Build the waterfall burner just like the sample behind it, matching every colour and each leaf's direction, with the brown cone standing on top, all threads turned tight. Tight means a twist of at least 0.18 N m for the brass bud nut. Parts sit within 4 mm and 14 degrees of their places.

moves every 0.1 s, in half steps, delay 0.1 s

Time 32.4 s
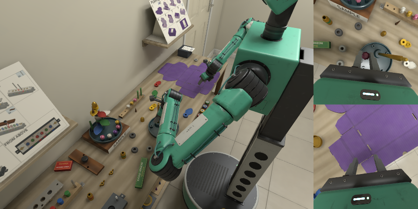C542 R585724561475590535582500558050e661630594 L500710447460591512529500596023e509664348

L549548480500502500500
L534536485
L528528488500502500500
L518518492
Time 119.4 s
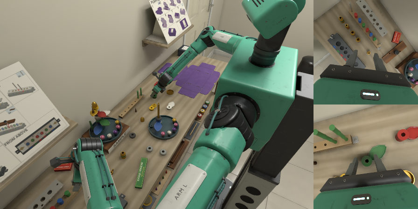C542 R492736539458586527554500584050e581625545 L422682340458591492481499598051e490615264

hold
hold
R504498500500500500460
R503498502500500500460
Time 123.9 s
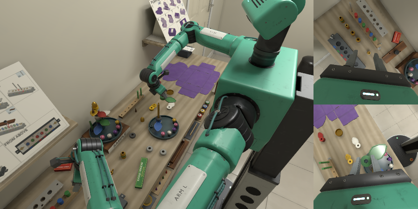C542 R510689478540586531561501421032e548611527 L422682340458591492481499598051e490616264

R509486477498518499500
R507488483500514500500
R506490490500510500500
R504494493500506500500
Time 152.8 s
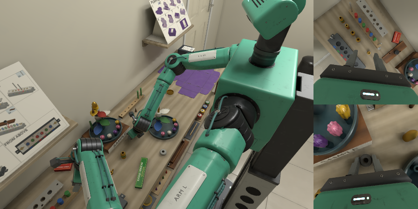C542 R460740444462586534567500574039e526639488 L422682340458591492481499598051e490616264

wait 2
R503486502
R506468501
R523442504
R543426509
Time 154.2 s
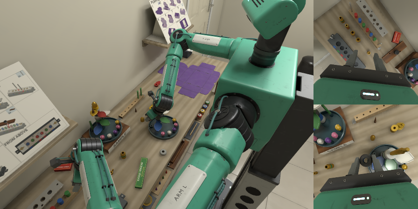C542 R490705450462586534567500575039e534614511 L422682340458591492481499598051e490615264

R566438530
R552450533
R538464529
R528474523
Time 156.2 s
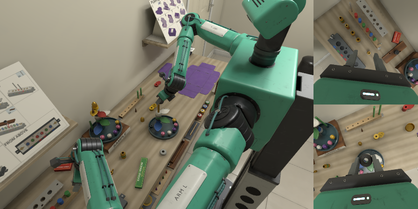C542 R502688466463586534567500574039e549600528 L422682340458591492481499598051e490615264

R498522503e495512497
R502518501e495508497
R504518500e497512498
R504520500e497514498
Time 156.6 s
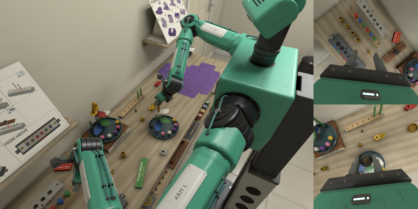C542 R501693468463586534567500574039e548603527 L422682340458591492481499598051e490615264

R502532501
R502546501
R504554500
R504552500
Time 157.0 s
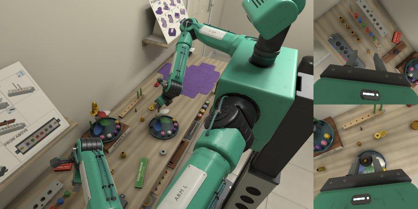C542 R501700468463586534567500574039e547608526 L422682340458591492481499598051e490616264

R504538500
R503524502
hold
hold
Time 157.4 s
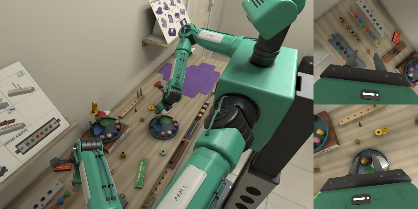C542 R501709468462586534567500574039e546614525 L422682340458591492481499598051e490616264

R503500502
hold
hold
R503500502500500500511
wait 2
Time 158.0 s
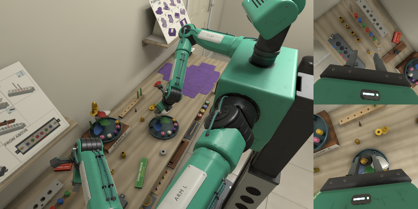C542 R501710468462586534567500575048e546614525 L422682340458591492481499598051e490616264

hold
R505490496
R510478492
R521460487
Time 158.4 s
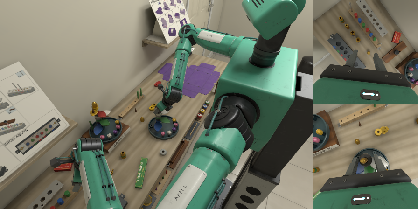C542 R501709467462586534567500574050e546614525 L422682340458591492481499598051e490616264

R535442484
R552438494500502500505
R573444517500506500500e533464531
R568468549500506500503e555468544
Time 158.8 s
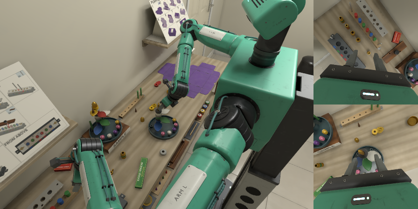C542 R510697465463586534567500574055e548609527 L422682340458591493481499598051e490616264

R536500581500506500500
R506524601500508500500
R488530604500508500500e588522552
R484534602500506500500e586528543 Le499508502
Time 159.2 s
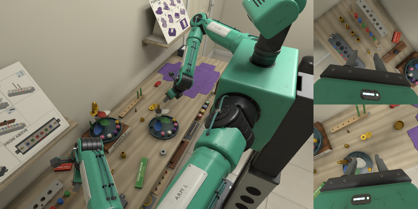C542 R516697483464586536571500570056e563604538 L422682341458591492481499598051e490615264

R486534603500506500500e579526535
R486534603500506500500e573526529 Le495496504
R486536603500506500500e559524518
R484534602502506501500e541510513
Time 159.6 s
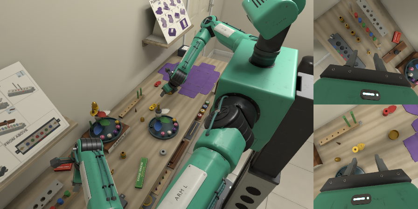C542 R512706506467587537575500567056e581610546 L422682340458591492481499598051e490616264

R484534602502506501500
R482532601499506502500e535526507
R482532601499508502500e529526506
R487536601500508500500
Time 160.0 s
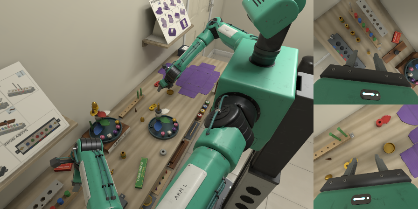C542 R507714528469587539578500563056e590614549 L422682340458591492481499598051e490615264

R484532602502506501500
R482534601502506501500
R482534601502506501500
R486530591499506502500
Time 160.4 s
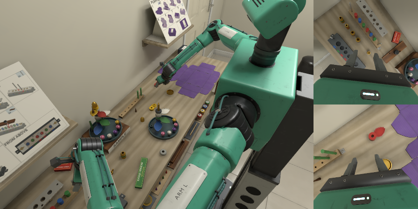C542 R503722551471586541581500559056e591617549 L422682340458591492481499598051e490615264

R489524577499504502500
R490518561502504501500
R493512544
R496508530
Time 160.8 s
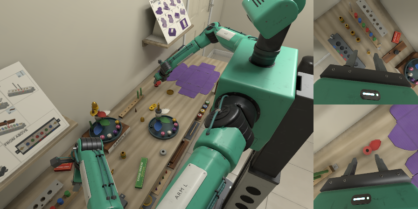C542 R500727567472586542583500556056e589620548 L422682341458591492481499598051e490615264

R499506522500502500500
R499504513
R500500507
hold
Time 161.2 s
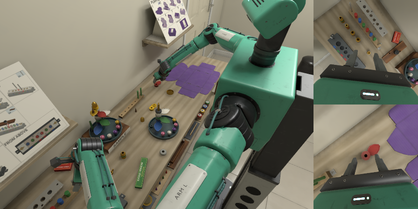C542 R499729571472586542583500555056e587622547 L422682341458591492481499598051e490615264

hold
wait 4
R496508507500500500497
R490518513500500500494
R488528516
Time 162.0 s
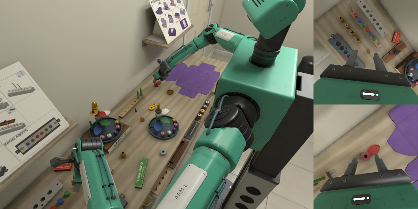C542 R499729572472586542583500555053e586622547 L422682340458591492481499598051e490615264

R488532516e467524485
R492530509e471518486
R501524503
R504514500
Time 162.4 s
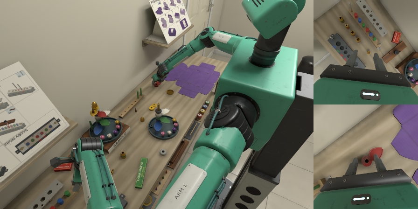C542 R496736575473587542583500555050e581626544 L422682341458591492481499598051e490615264

hold
hold
R501498498500500500460
R501498498500500500460
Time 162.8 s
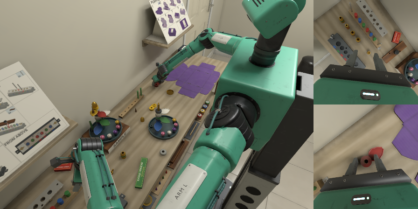C542 R496738576472586542583500555050e580628544 L422682340458591492481499598051e490615264

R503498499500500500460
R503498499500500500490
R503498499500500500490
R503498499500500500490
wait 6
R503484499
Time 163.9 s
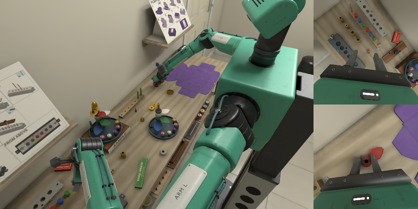C542 R496738575473587542583500555032e580628544 L422682340458591492481499598051e490615264

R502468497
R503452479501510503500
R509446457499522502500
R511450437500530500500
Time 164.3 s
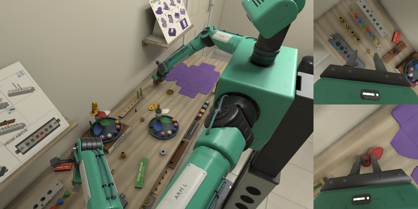C542 R496732574473586543585500553032e583624545 L422682341458591492481500598051e490615264

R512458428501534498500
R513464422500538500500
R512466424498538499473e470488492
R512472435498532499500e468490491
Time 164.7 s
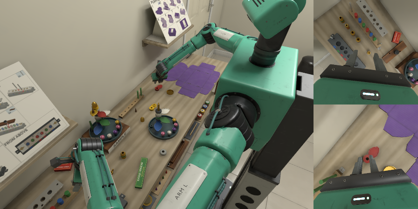C542 R499723559484586548595501530022e582620546 L422682340458591492481499598051e490615264

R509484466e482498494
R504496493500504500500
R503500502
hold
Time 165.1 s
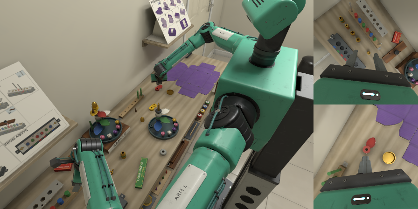C542 R500719550492586550599500516000e579619545 L422682340458591492481499598051e490615264

hold
R502502504497496501510
R502506508494492499519
R502512513489486498500
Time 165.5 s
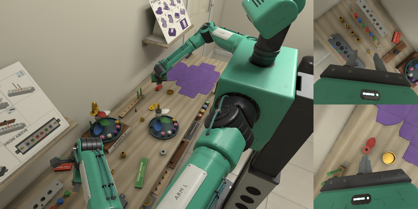C542 R500719550491587549599501517006e580619545 L422682340458591492481499598051e490615264

R502518517485480498518
R503524523482476494500
R504524525481474493510
R503520523482476494500
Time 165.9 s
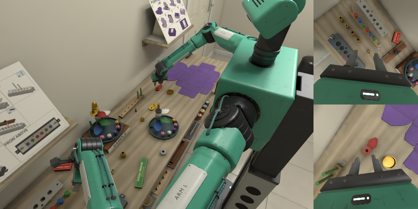C542 R500724554488592538595500530037e583619546 L422682340458591492481499598051e490615264

R502514517486482496506
R501510510490486497500
R502508508495490497500
R503504506497492498500
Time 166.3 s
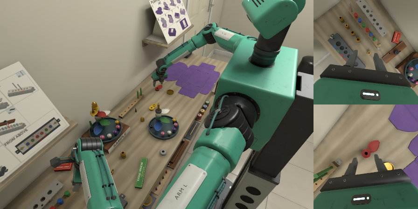C542 R500728558487596526590500544053e584621546 L422682340458591492481499598051e490615264

R502502504497496498500
R503500502498498499500
R503500499498498499503
hold
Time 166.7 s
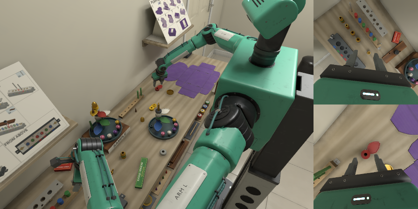C542 R500729559488597523588500548053e584622546 L422682340458591492481499598051e490615264

hold
hold
hold
hold
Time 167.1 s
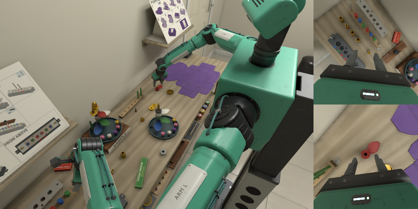C542 R500729559488597522588500548056e584622546 L422682340458591492481499598051e490615264

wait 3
R497508505501500503497
R493520512
R493530517500498500497
R494536515
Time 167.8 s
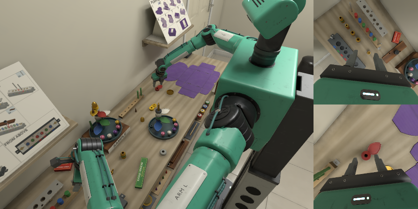C542 R499731560487597523588500548053e583624545 L422682340458591492481499598051e490615264

R495534509e476522486
R499524502
R503512499
hold
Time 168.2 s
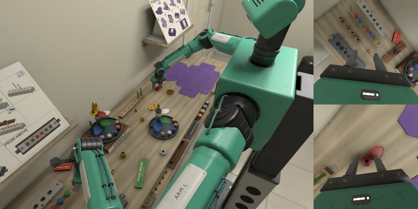C542 R498738562487597522587500549050e579628543 L422682341458591492481499598051e490615264

hold
R502498501500500500460
R502498501500500500460
R503498499500500500460
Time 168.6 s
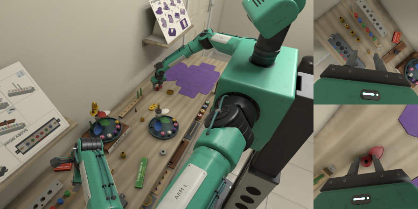C542 R498739563487597522587500549033e579628543 L422682340458591492481499598051e490615264

R503498499500500500490
R503498499500500500490
R503498499500500500490
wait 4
R501484498
R502468497
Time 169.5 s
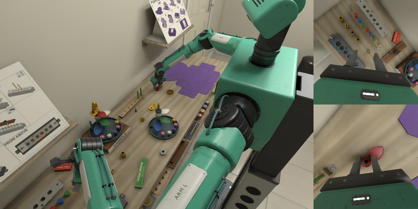C542 R498739562488597522587500549032e579628543 L422682340458591492481499598051e490615264

R504454481500508500500
R510446464500520500500
R512448449500528500500
R511456437500534500500e496474502
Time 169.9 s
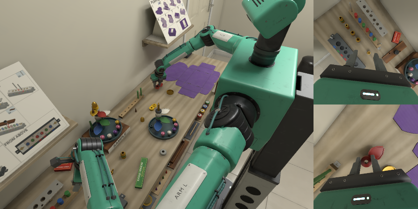C542 R499730558489597523590500543032e582623545 L422682341458591492481500598051e490615264

R513462431500536500500e493476500
R513462431498536499500e491480499
R513462434498536499500
R513462434498536499500
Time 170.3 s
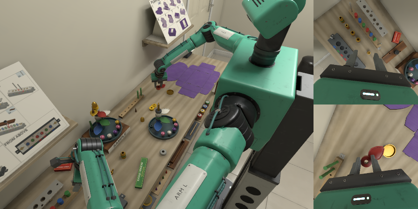C542 R501721544495597526598500518032e582617546 L422682340458591492481499598051e490615264

R514462432500536500500
R514462432500536500500
R513462431498536499500
R513462431498536499500e473486491
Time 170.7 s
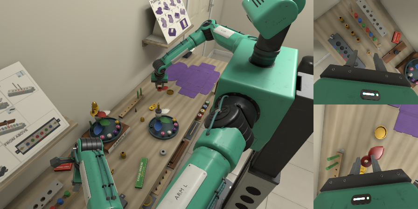C542 R504713529502596526600501490032e580615545 L422682340458591492481499598051e490615264

R513462431500536500500e473484491
R514462432500536500500e477490491
R515462430498536499500e478496490
R514462432498536499500 Le495500504
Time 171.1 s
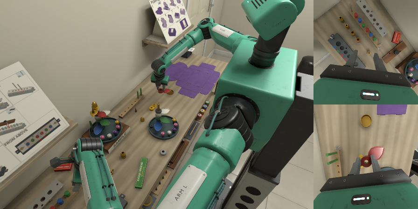C542 R507705514509597525593501463032e575612544 L422682340458591492481499598051e491616264

R514464432498536499500e474494489
R514464429498536499500
R512462428500536500500
R515466427500536500500
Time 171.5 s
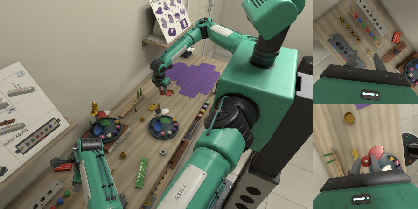C542 R509697499515597521580500439032e570611542 L422682340458591492481499598051e490616264

R515466430498536499500
R513468431498534499500
R512472440500530500500
R510478451500524500500
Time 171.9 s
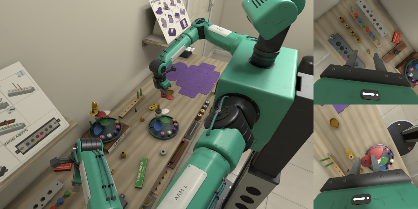C542 R512690483520597516560500420032e564610539 L422682340458591492481499598051e490615264

R510482464498518499500
R508488475498514499500
R506492482500510500500
R504494489500506500500
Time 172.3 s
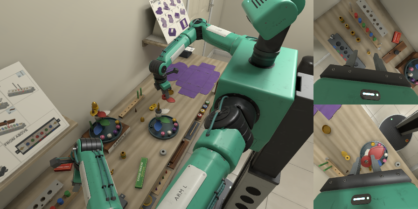C542 R513686474523597512548500412032e561610537 L422682340458591492481499598051e490615264

R504494493500504500500
R502496497
hold
R503498499
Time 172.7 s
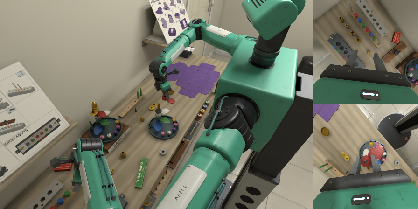C542 R514685473523597512545500411032e560610536 L422682340458591492481499598051e490615264

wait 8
R503498502
hold
hold
hold
R491502495
R478504487
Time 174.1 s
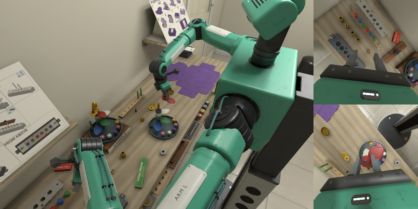C542 R514685473523597512545500411032e560610536 L422682340458591492481499598051e490615264

R463506480e462502473
R457510479e458504469
R471518486
R491526495
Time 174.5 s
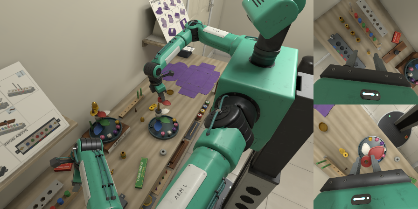C542 R506687469524596512545500411032e553611531 L422682340458591492481499598051e490615264

R502524501
R506520501
R504522500
R502528501
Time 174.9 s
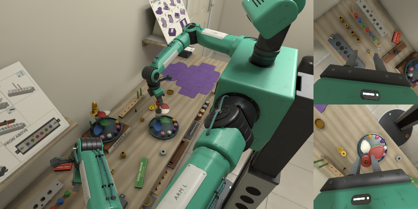C542 R505692468523597512545500411032e551614530 L422682341458591492481499598051e490615264

R505542503
R505548503
R505540503
R505528503
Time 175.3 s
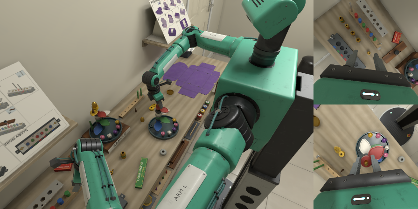C542 R504700468523597511545500411032e551619529 L422682340458591492481499598051e490615264

hold
R505504503
hold
hold
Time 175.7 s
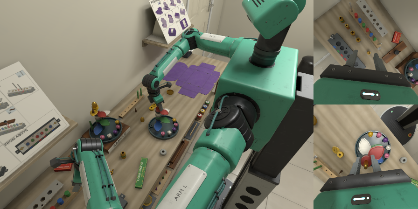C542 R504704468523597512545500411032e551621528 L422682340458591493481499598051e490615264

hold
R505504503500500500515
hold
hold
hold
